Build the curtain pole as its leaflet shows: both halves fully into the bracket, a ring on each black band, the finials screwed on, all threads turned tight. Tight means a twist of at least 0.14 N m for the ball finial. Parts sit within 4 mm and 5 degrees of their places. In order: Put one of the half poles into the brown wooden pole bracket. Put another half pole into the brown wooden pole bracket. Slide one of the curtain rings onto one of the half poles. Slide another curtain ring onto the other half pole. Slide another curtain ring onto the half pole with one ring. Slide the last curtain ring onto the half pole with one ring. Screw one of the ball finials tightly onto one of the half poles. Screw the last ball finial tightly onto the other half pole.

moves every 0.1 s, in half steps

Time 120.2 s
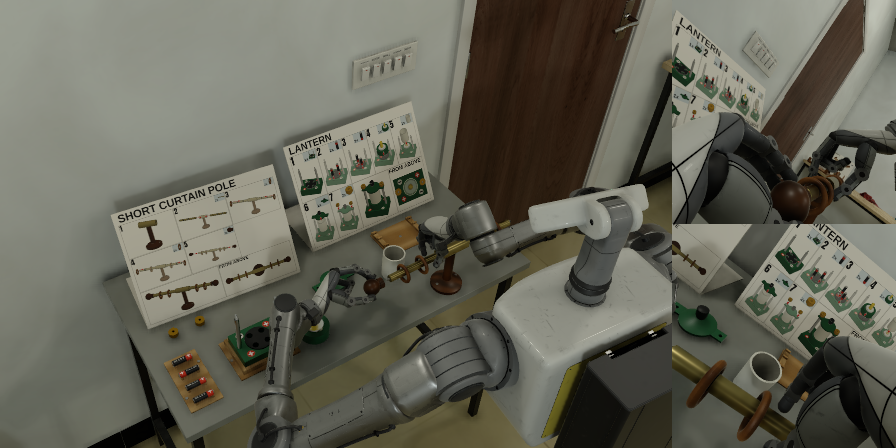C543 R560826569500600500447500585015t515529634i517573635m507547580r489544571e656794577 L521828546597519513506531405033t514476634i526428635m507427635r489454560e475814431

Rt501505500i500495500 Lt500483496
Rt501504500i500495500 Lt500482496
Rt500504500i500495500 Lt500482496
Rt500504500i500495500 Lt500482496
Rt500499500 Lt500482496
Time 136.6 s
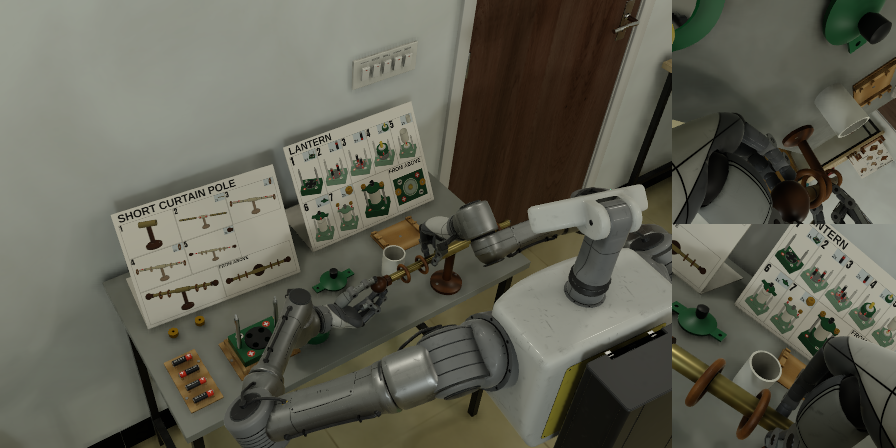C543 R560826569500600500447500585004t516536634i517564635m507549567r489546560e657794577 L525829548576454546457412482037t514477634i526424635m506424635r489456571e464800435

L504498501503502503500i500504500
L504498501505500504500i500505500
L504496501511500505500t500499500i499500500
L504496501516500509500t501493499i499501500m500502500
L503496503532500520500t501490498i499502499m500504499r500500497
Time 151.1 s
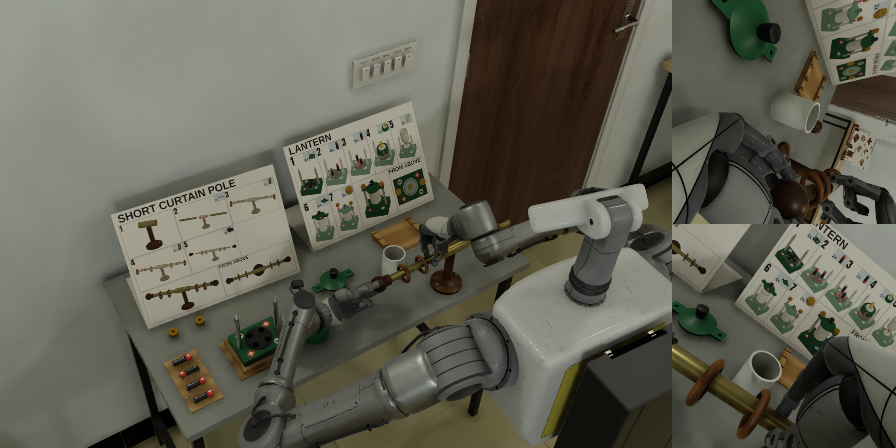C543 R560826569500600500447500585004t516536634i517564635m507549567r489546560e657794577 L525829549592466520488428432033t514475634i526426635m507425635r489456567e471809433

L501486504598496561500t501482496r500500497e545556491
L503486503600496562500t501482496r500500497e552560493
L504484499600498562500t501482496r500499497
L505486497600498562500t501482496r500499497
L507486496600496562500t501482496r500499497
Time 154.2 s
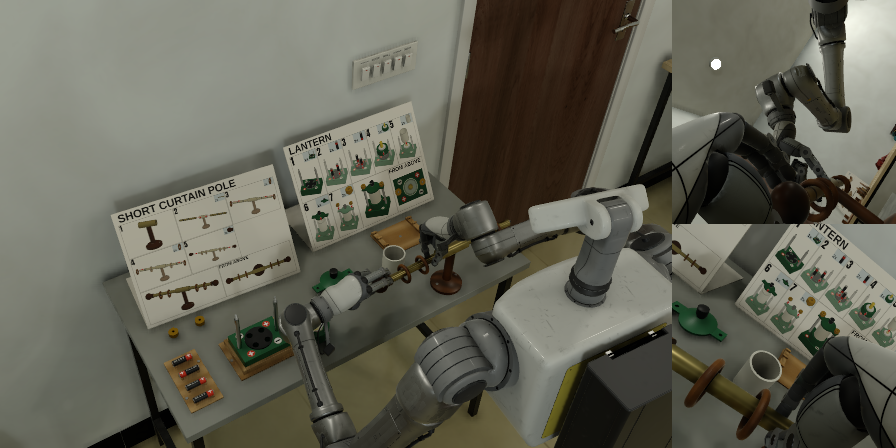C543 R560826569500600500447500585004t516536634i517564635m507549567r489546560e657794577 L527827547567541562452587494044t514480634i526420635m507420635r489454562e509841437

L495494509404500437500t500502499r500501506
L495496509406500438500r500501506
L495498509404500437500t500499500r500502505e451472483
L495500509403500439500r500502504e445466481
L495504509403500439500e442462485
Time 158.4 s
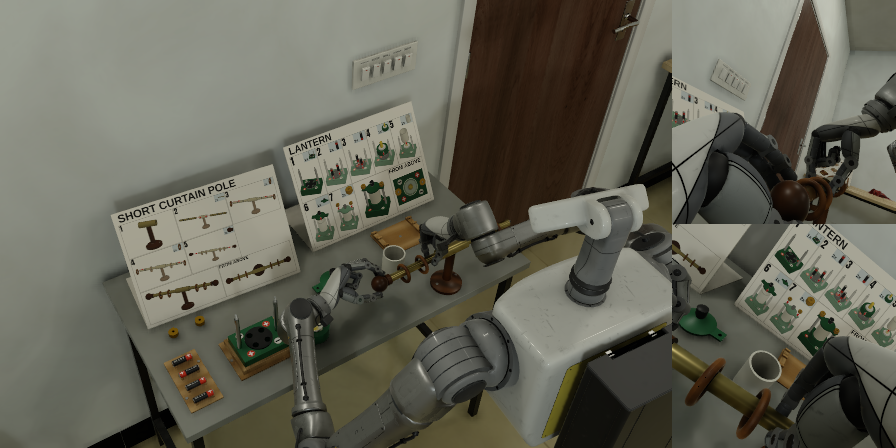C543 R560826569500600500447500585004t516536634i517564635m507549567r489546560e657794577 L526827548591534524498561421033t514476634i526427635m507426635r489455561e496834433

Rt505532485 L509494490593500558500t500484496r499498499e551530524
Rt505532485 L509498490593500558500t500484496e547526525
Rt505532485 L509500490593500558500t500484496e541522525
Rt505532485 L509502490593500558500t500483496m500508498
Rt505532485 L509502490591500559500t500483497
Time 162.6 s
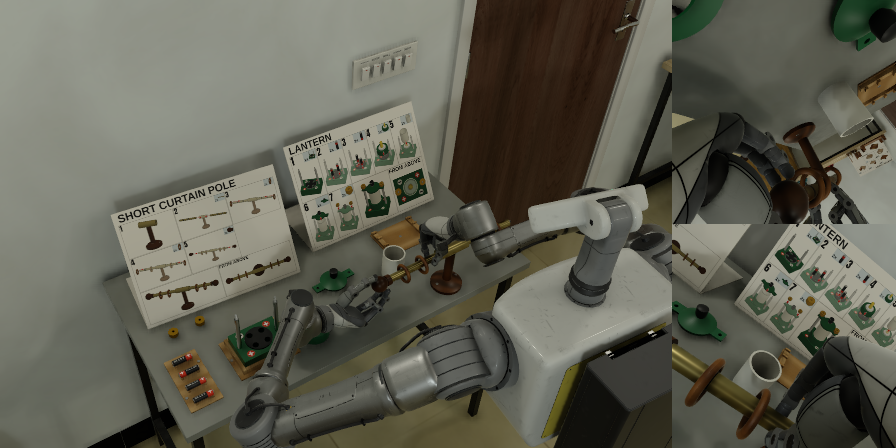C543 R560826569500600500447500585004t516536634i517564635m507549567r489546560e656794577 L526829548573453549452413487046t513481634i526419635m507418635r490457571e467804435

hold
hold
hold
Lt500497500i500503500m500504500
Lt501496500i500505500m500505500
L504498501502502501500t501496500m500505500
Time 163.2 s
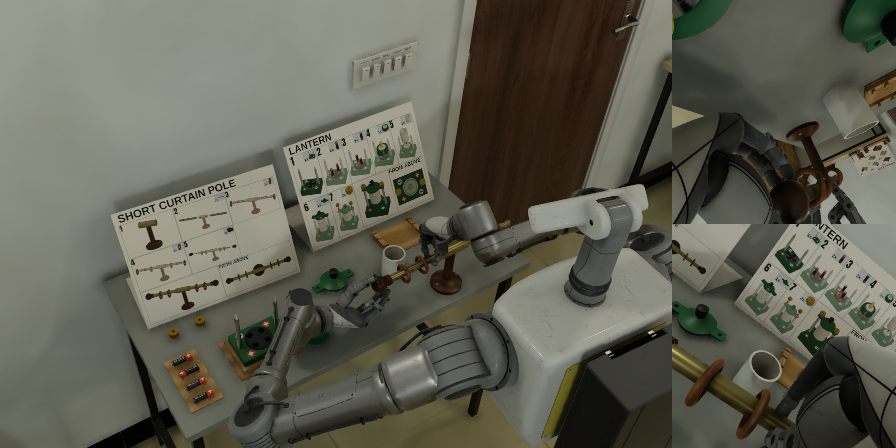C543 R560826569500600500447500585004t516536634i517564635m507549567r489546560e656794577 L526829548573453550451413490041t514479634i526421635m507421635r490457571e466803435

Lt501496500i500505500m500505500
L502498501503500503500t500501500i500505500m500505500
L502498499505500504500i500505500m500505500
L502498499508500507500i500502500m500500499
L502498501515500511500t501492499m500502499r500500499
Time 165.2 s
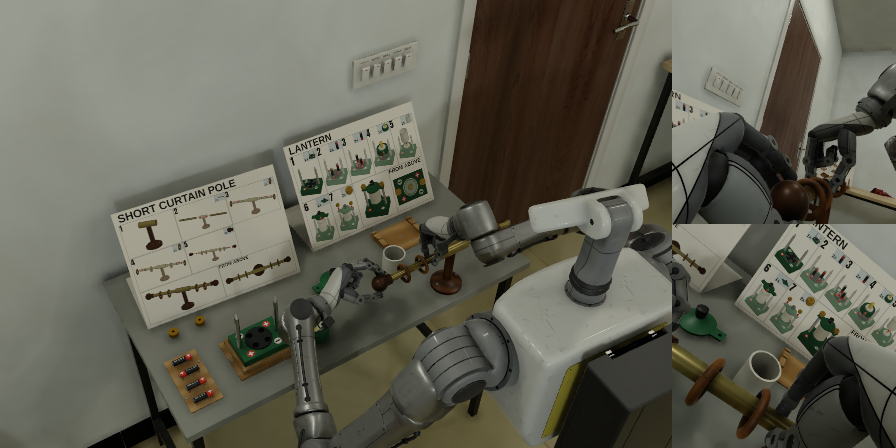C543 R560826569500600500447500585004t516536634i517564635m507549567r489546560e657794577 L526827548589536526495566425033t514476634i526427636m506426636r489454560e498835433

L509494490590500556500t501482496
L509498492577500548500t501483496
L506500494563500540500t501483496i498509498
L506500494551502532500t501483496
L506498495544502528500t501483496
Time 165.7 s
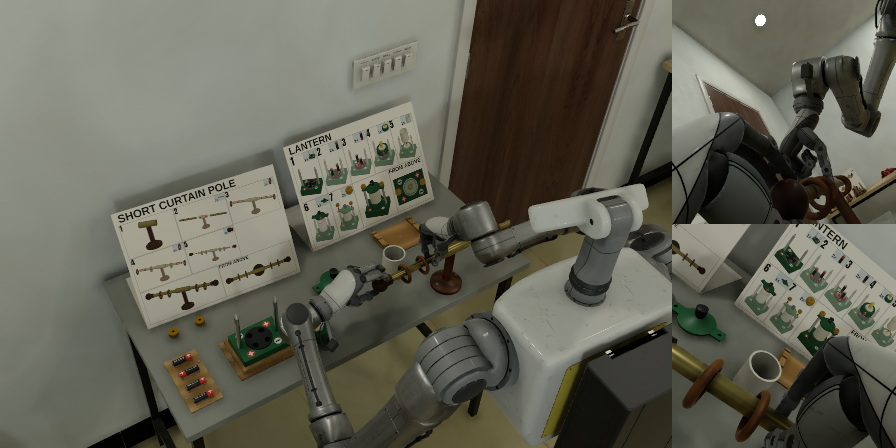C543 R560826569500600500447500585005t516535634i517563635m507549567r489546560e657794576 L527827547572543554464590477032t514475634i526427636m506427635r489454560e508840437

L506500495537500524500t500484496i499510497
Ri505472486 L506500495530500519500t500484496m501508497
L503500497517502512500t500484496
L502498499506502506500t500484496
Lt500484497
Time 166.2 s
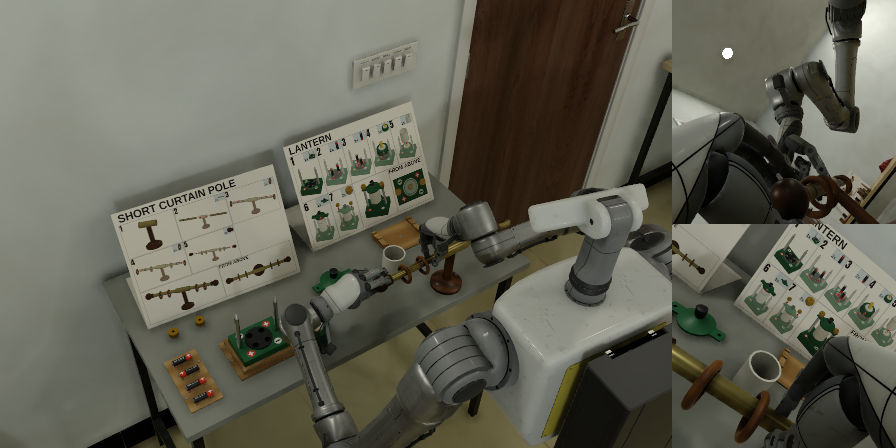C543 R560826570500600500447500585005t516535634i518562634m507549567r489546560e657794576 L527827547567540563452588495032t514475634i526426635m506427635r489454560e510841438

Lt500484497
Lt500484497
Lt500484496
Lt500492498i499505499m500504499
L503496497500500500500t500500499i500501500m500501500
L503494497495500496500t500501500i500499500m500499500
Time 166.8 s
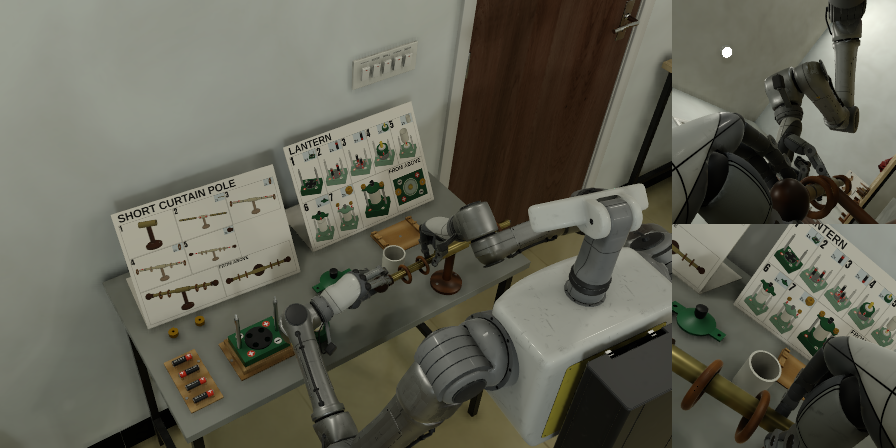C543 R560826569500600500447500585005t516535634i518562634m507549567r489546560e657794576 L527827547567540563452588495034t514476634i526426635m506426636r489454560e510841438

Rt507534485i504473488 L501494496490500493500
Rt507535484 L501496498479500487500t500500501i500499500m500499500
L499496502465500479500t500501500i500499500m500499500
Ri504471486 L499498504456500474500t499504500i500495500m500494500e475488494
L498498506456500472500i500494500m501492500r500502505
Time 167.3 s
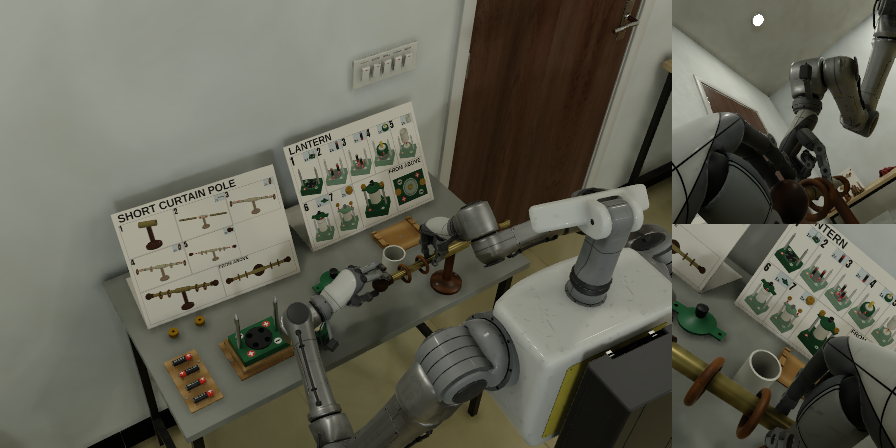C543 R560826569500600500447500585004t516536634i518564635m507549567r489546560e657794576 L527827547574545550467589470042t514480634i526422635m506422636r489454561e507840436

Rt507532485 L498500506459500475500m501494500r501503507
L499498504465498479500t500499500m501498500r501503507
L499498502476498484500t500499500r500501506
Lr500500504
hold
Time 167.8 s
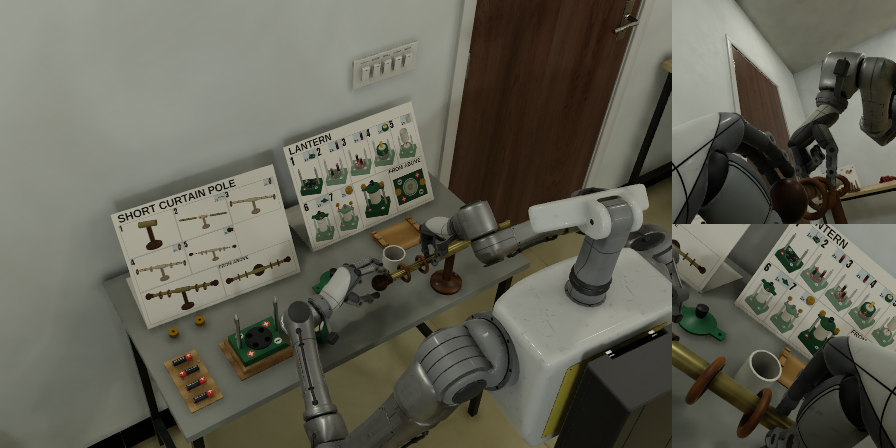C543 R560826569500600500447500585004t516537634i518564635m507549567r489546560e657794577 L526827548580544541479584450046t514480634i526418635m507418636r489457571e503838435

L502498499500500500500
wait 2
Lt501497500i500504500m500504500
Lt501495500i500505500m500506500
L502496499499500502500i500505500m500506500
Lt501496500i500505500m500506500
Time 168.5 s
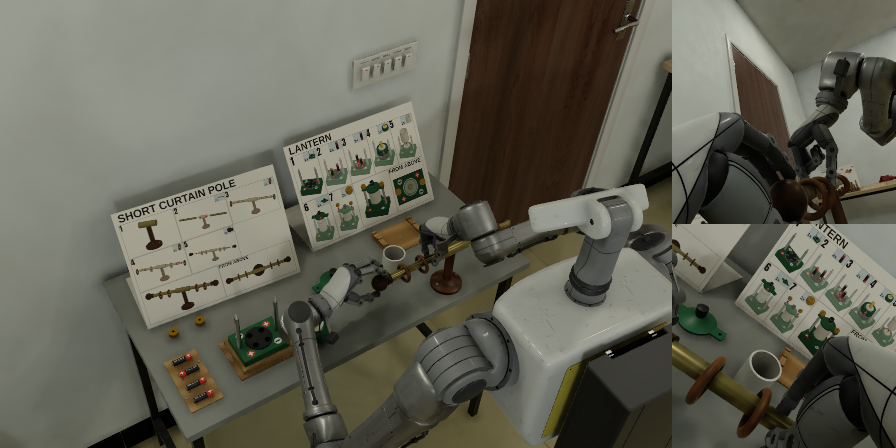C543 R560826569500600500447500585004t516537634i518564635m507549567r489546560e657794577 L526827548580544541479584450037t514476634i526423635m507423636r489457571e503838435

L502496499501502502500t500501500i500505500m500501499
Li500505500
L502498501t500494499i499502499m500504498
Lt502481496i499506498m499510497r500500498
L502498499503502503500t502476494i498509497m499512497r500500497
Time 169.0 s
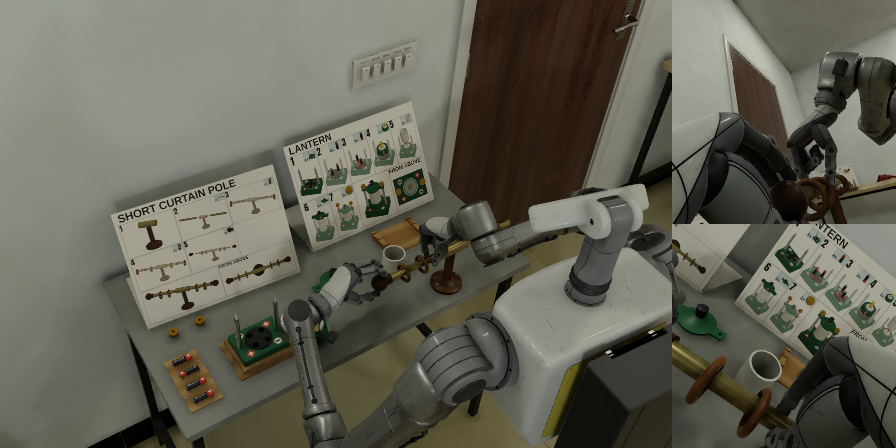C543 R560826569500600500447500585004t516537634i517564635m507549567r489546560e657794577 L526827548580545540478584451033t514475634i526426635m507425635r489457570e503838435

L502496499505502504500t502478495r500500497
L502498499508500507500t502479495r500500497
L502498499514500510500t501479495r500500497
L502500499524500516500t501479495r500500497
L502502499532502520500t502477494i499511498m500513496r500499497
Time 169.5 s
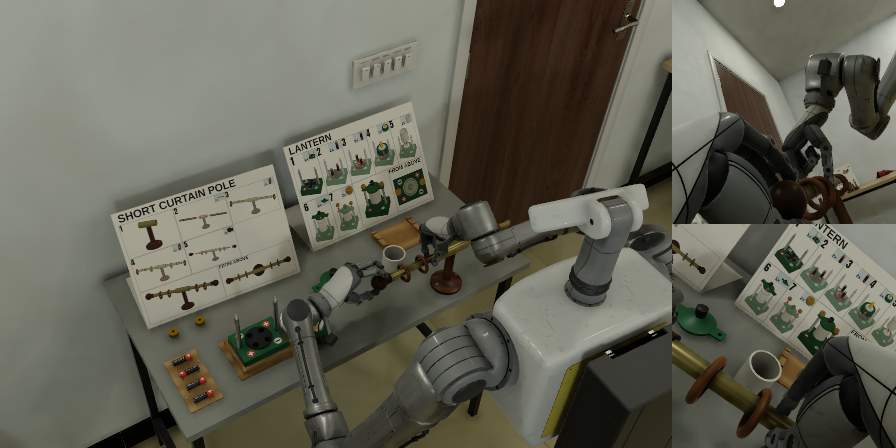C543 R560826569500600500447500585004t516536634i517564635m507549567r489546560e657794577 L526827548576546546470588463033t514475634i525426635m506425635r489456565e504838436

L505504497535502521500t502474492i499512497m500514495r500499497
L505504497537500524500t502471491i498514496m501516494r500499497
L505502497537500524500t502472491m501516494
L506502495537502524500t501473491i498514496r500499498
Rt508532486 L506500495535502523500t501473491
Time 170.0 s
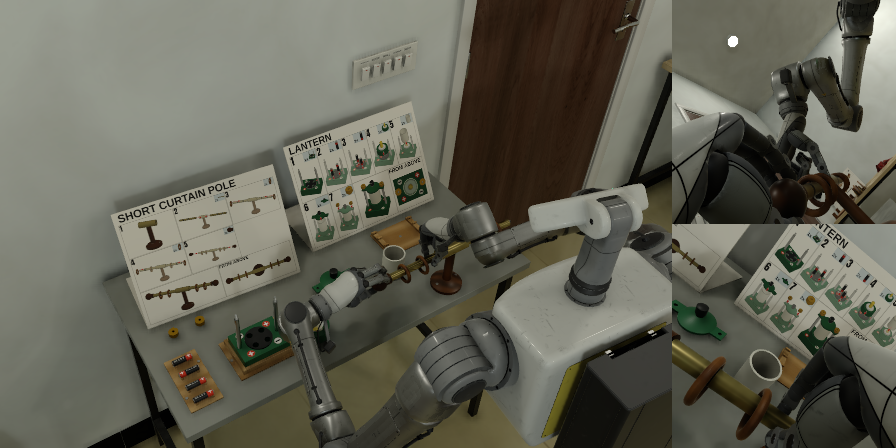C543 R560827569500600500447500585003t516537634i517563635m507549567r489546560e657794576 L526828548568542560453588491031t515473634i526426635m506425635r489455561e508841438

L505500497531500522500t501473491r500499499
Rt508532486 L503500497528500519500t501473492r500499499
L503502497523502515500t501473492
L505502497519502514500t501473492
L502500499515500511500t501473491
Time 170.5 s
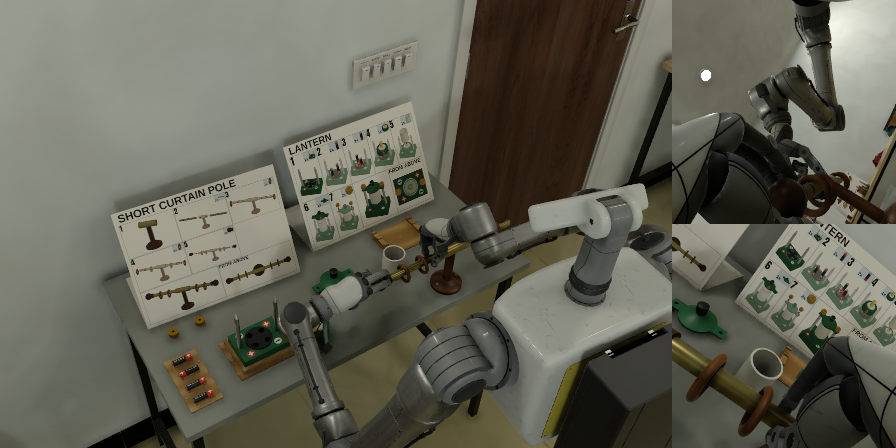C543 R560828569500600500447500585002t517538634i518563635m507549567r489546560e657795576 L526828548562537569441580510031t515473634i526426635m506425635r489454560e511841439

L502500499508500507500t500473491
Lt500473492
Lt500473492
Lt500473492
Lt500480494i498511497m500512495
Lt500493499i499504500m500504499
Lt500501500i500499500m500499500
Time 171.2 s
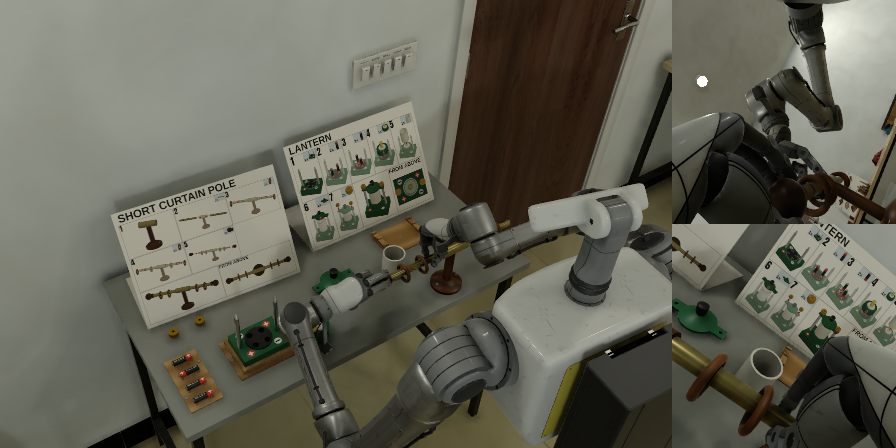C543 R560828569500600500447500585001t517538634i518563635m507549567r489546560e657795576 L526828548562536570440579512033t515474634i526425636m506424635r489454560e511842440

hold
Lt500501500
Lt500501500i500500499m501500500
Lt500503500i500498500m500498500
Lt499506500i500494500m500494500r500501503
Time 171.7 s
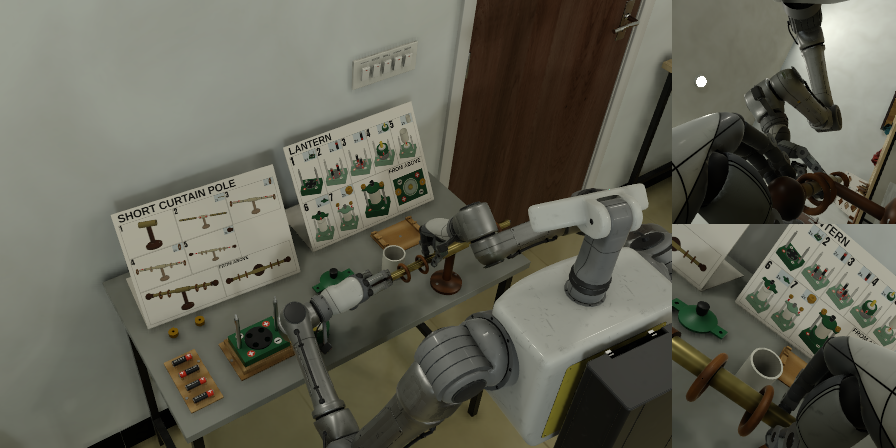C543 R560827569500600499447501585001t517538633i518563635m507549567r489546560e657795576 L526828548561536570440579512039t514476634i526422635m506420636r489454560e511842440

Lt499509500i499489500m500491499r500501506
L502498499t499508500i499490500m501490499r500501507
Li500495500m501495499r500501506
Lm501500500r500501505
Li500501500r500501504
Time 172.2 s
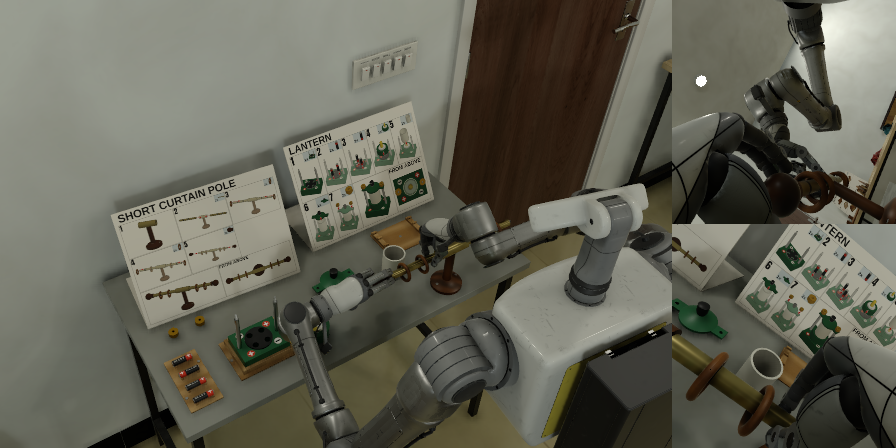C543 R560827569500600499447501585001t517538633i518563635m507549567r489546560e657794576 L526828548562537570440579512057t513485634i526412635m507412635r489456569e511841440

Rt507530486 Li500501500
Lm500501500
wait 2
L494496492
Rt507530486 L485494487
Rt507530486 L479492485496500499500
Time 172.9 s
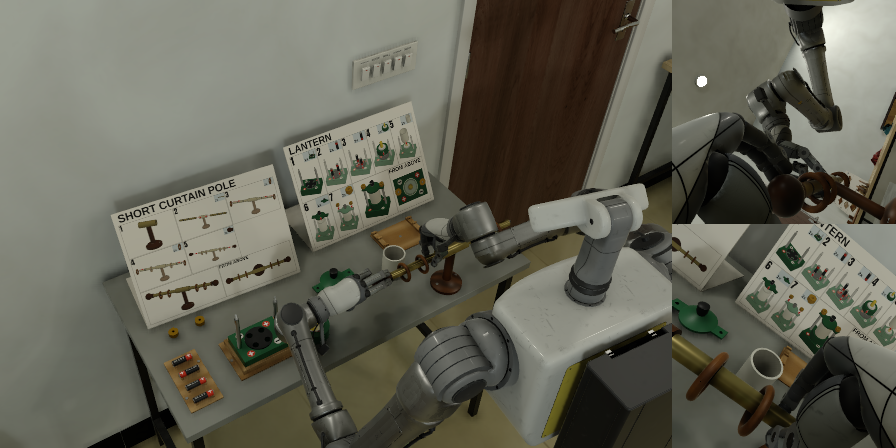C543 R560827569500600499447501585001t517538633i518563635m507549567r489546560e657794576 L524827547561537570440579511056t513485634i526413635m507413635r489456571e510841439

Rt507530486 L481488486493500496500
Rt507530486 L479484485488500492500
Rt507530486 L479480485485500489500
Rt507530486 L481480486483500488500
Rt507530486 L483480488483500488500
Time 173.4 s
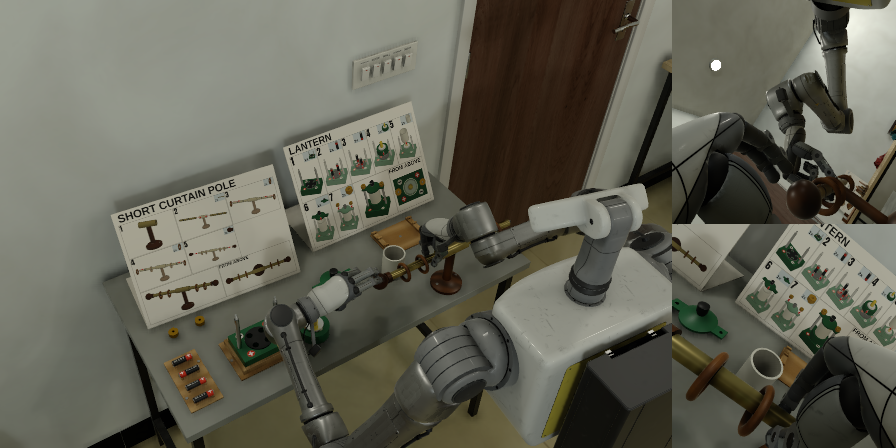C543 R560827569500600499447501585001t517538633i518563635m507549567r489546560e657794576 L519824543565540565446584501056t513485634i526413635m507413635r489456571e506839436

Rt507530486 L486484490486500492500
Rt507530486 L492488493491500495500e482490497
Rt507530486 L497492495
Rt507530486
Rt507530486
Rt507530486
Rt507530486
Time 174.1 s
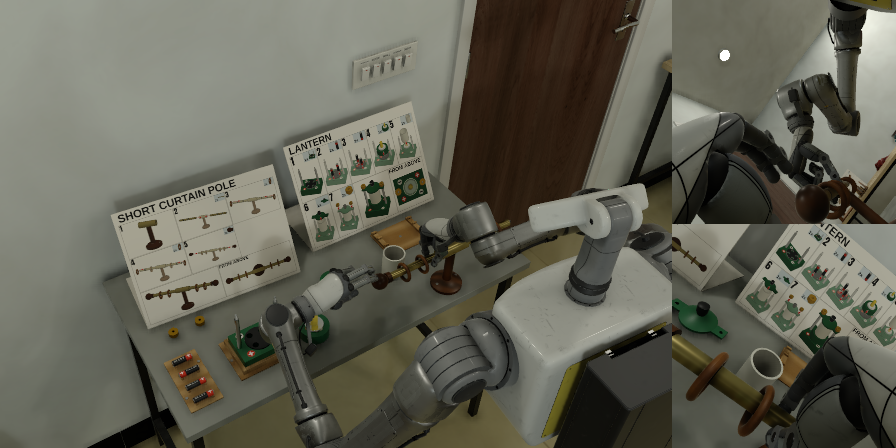C543 R560827569500600499447501585001t517538633i518563635m507549567r489546560e657794576 L517822542566542563449586496056t513485634i526413635m507413635r489456571e503838435

Rt507530486 Lt500503501i499496501m499505498
Rt508530486 Lt498510502i496488502m498519488
Rt508530486 Lt497518501i494484501m499533470
Rt508530486 Lt497520499i494481498m500533455
Rt508530486 Lt498515497i494487497m502518461
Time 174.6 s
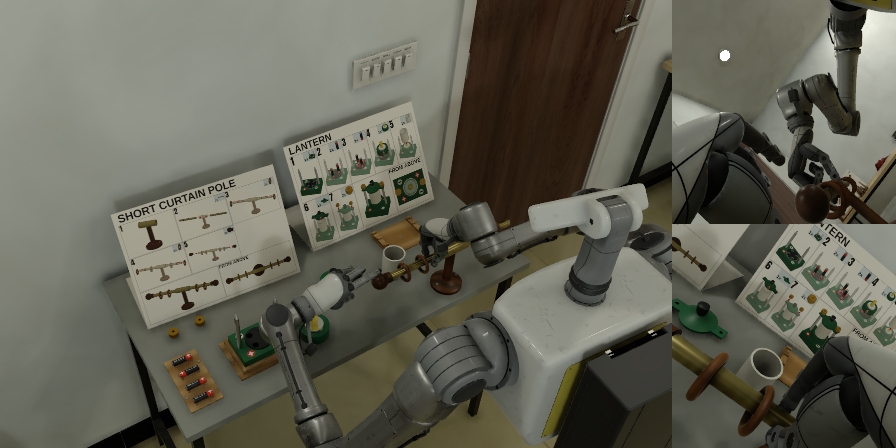C543 R560827569500600499447501585001t517538633i518563635m507549567r489546560e657794576 L517822542566542563449586496068t509505634i519393636m507450597r489456571e503838435

Rt508530486 Lm501507476
Rt508530486 Li498497499m500501491
Rt508530486 Lt500501500m500501496
Rt508530486
Rt508530486
Rt508530486
Rt508530486
Rt508530486
Rt508530486
Rt508530486
Rt508530486
Rt508530486
Rt508530486
Rt508530486
Rt508530486
Rt508530486
Rt508530486
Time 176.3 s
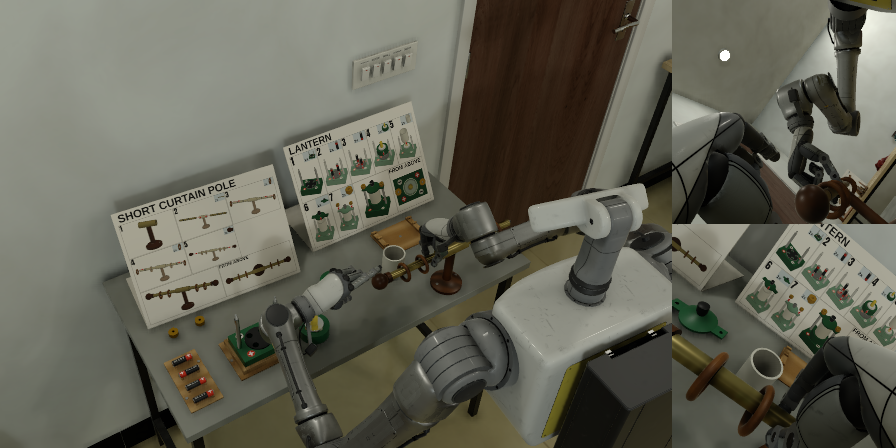C543 R560827569500600499447501585001t517538633i518563635m507549567r489546560e657794576 L517822542566542563449586496074t509510633i516388634m506453580r489456571e503838435

R502498499500500500500t508530486
Rt508530486
Rt508530486
Rt508529487
Rt508529487
Rt504515494i502485494
Rt500501500i500499500
Rt500499500i500501500
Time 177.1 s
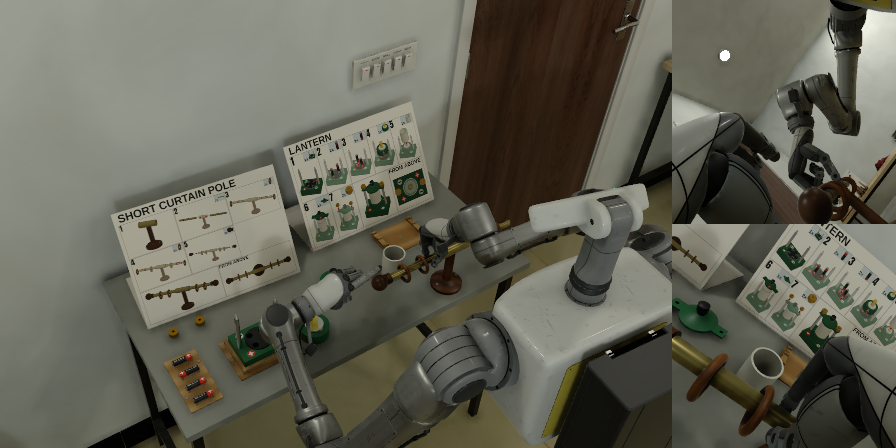C543 R560828569500600499447501585002t517538633i517563635m507549567r489546560e657795576 L517822542566542563449586496074t509510633i516388634m506453580r489456571e503838435

hold
Rt500500499i500500499
Ri500500499
Rt500496500i500504500m500500501r500500501
Rt499491500i500509500m500500502r500498505
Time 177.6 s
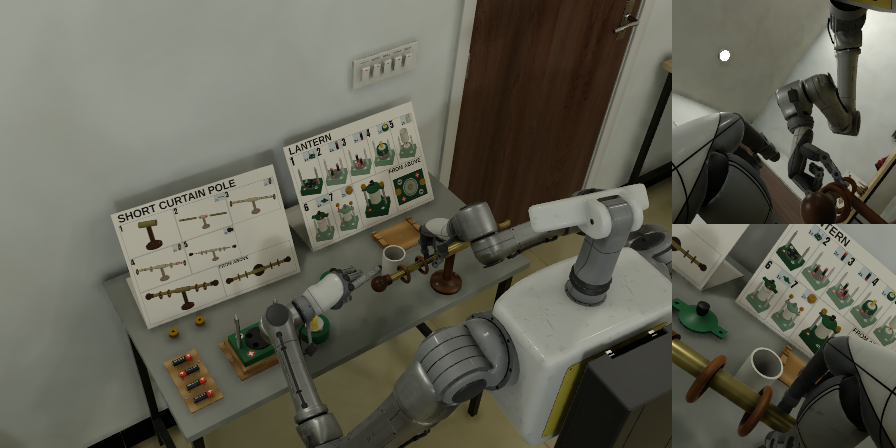C543 R560827569500600499447501585007t516535633i517567635m507549568r489546560e657795576 L517822542566542563449586496074t509510633i516388634m506453580r489456571e503838435

Rt498488500i499513500m500498508r500499506
Rt499492500i499508500m500500506r500499506
Rt499497501m499500507r500499506
Ri500499501m499500506r500499505
hold
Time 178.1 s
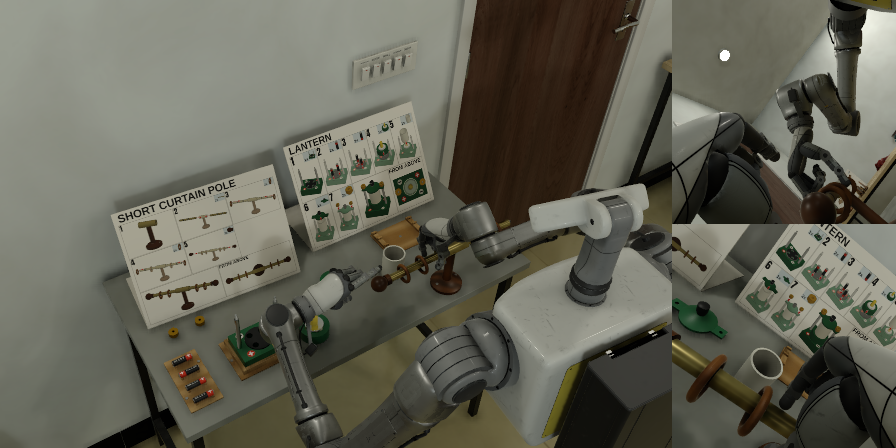C543 R561827569500600499447501585022t514525634i516578636m507547578r489544570e657795576 L517822542566542563449586496074t509510633i516388634m506453580r489456571e503838435

Ri500499500m500500502
Rm500500501
Rm500500501
R502490499
R502476501502500501500
R502464501
R502460501
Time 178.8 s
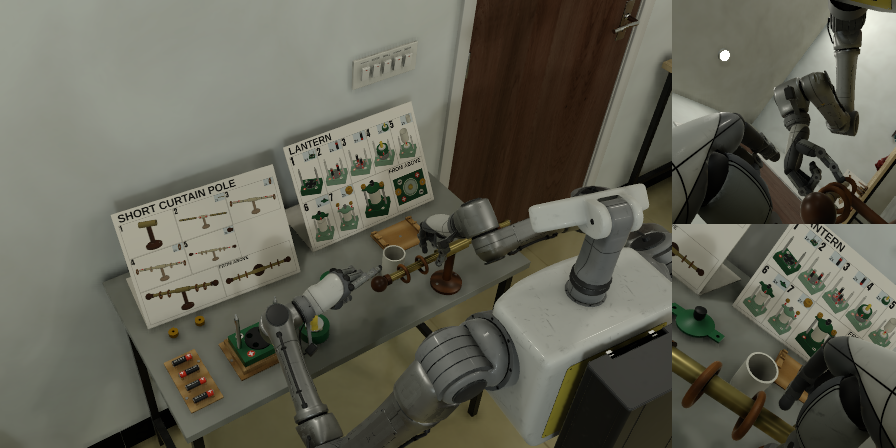C543 R561823569500600500447500585021t514525634i517577635m507547580r489544571e656793577 L517822542566542563449586496074t509510633i516388634m506453580r489456571e503838435

R502454499
R501446498
R501444498e487466515
R501454498
R502470499
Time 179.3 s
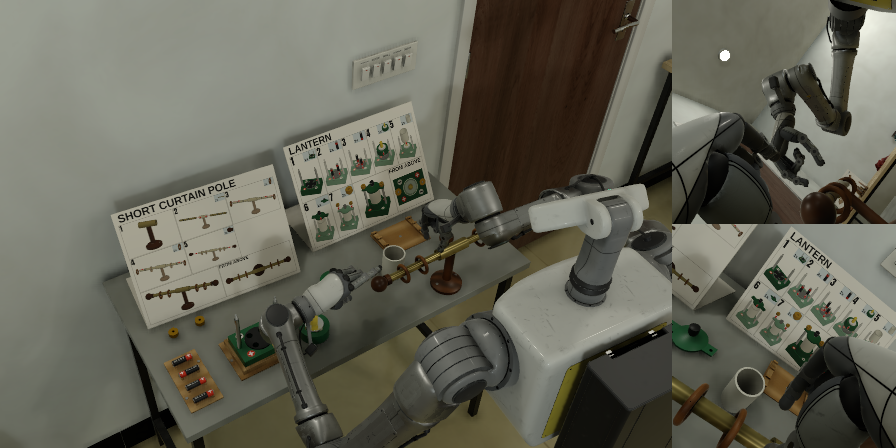C543 R560811569500600500447500585021t514525634i517577635m507547580r489544571e653786580 L517822542566542563449586496074t509510633i516388634m506453580r489456571e503838435

R502486499
hold
hold
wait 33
Rt500497500i500503501m500500503
Rt498488502i501513502m499501517
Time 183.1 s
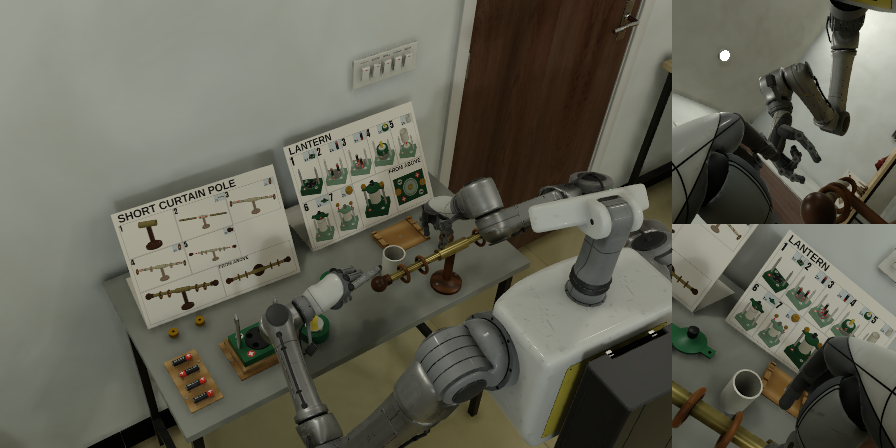C543 R560810569500600500447500585023t514524634i517579636m507547582r489544571e653785580 L517822542566542563449586496074t509510633i516388634m506453580r489456571e503838435

Rt496476501i503522502m498520542
Rt496473499i507528499m499553550
Rt496476497i506522498m500557537
Ri506513497m502546513
Rm502522501
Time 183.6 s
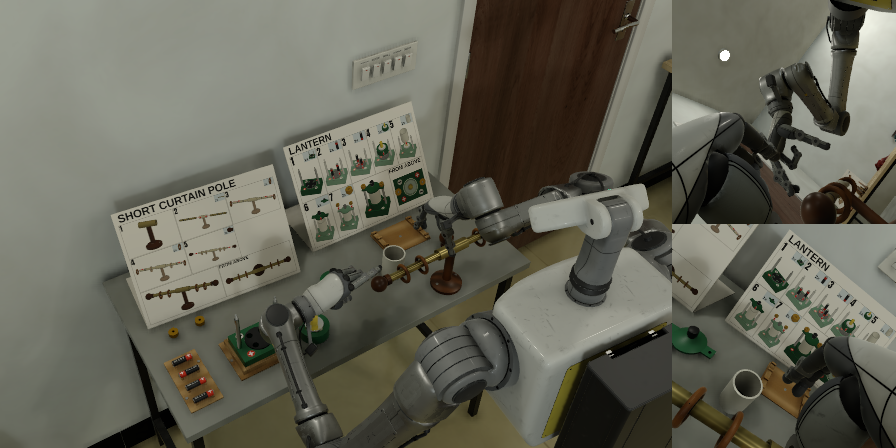C543 R560810569500600500447500585102t509490633i524610636m506607636r489544571e653785580 L517822542566542563449586496074t509510633i516388634m506453580r489456571e503838435

hold
hold
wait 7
R504498501t500502501
R507498517496504499500t501506501i500501499m500496500
R512498535490510497500t501510501i500497499m500493500
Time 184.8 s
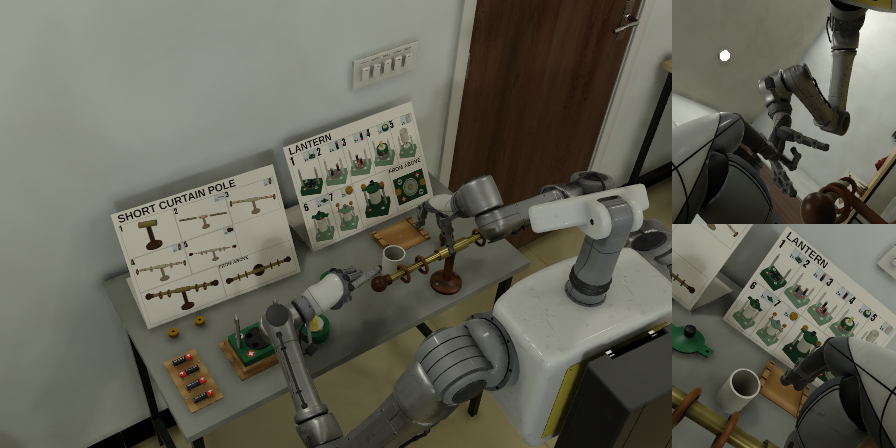C543 R561810571501600499448501585102t509491633i525607636m507612635r489544571e654785581 L517822542566542563449586496074t509510633i516388634m506453580r489456571e503838435

R518500558483514495500t502510501i500495499m500490500
R525504576479518494500i501495499m500489500
R529514597475524492500t501505499i501494499m500489500
R533528610474530490500t501507500i500492500m500489500
R536548615474532488500t502509500i500490500m500489500
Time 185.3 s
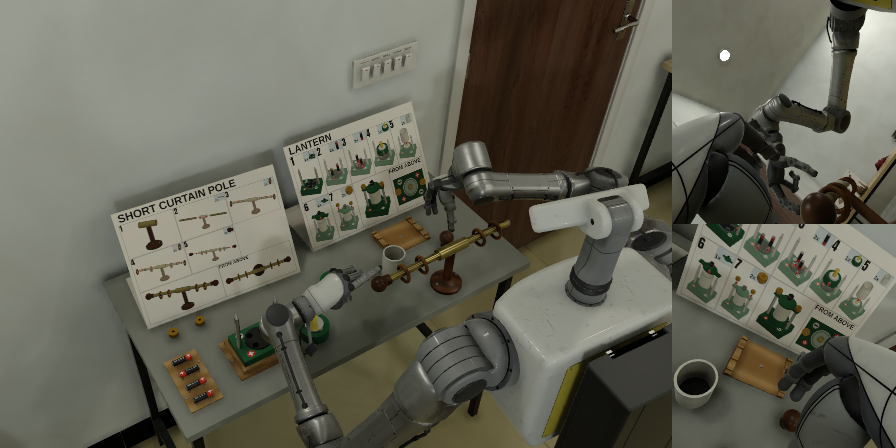C543 R568814594506597476468525591073t511505634i526596636m507594635r489544571e660782581 L517822542566542563449586496074t509510633i516388634m506453580r489456571e503838435

R535566611477532487500t502510500i500489500m500495500
R532578600481528488500t501509500i500496500m500495500
R527580583485524489500t500502500i500496500m500496500e482510497
R523574568488520490500t500502500i500497500e478510497
R519562554492516491500t500502500i500497500e476508497
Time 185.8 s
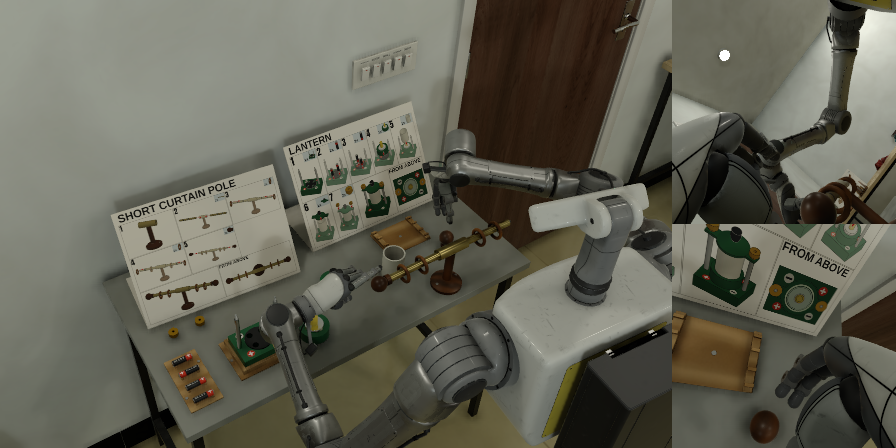C543 R575831615508591458490542590057t512514634i526587636m507586635r489544571e657784581 L517822542566542563449586496074t509510633i516388634m506453580r489456571e503838435

R514546538495512494500t501513498i499493499m500495498r500500498
R509530526497508497500t500501500i500499500m500500499r500499501
R507516512501504498500t500499500m500501500
hold
hold
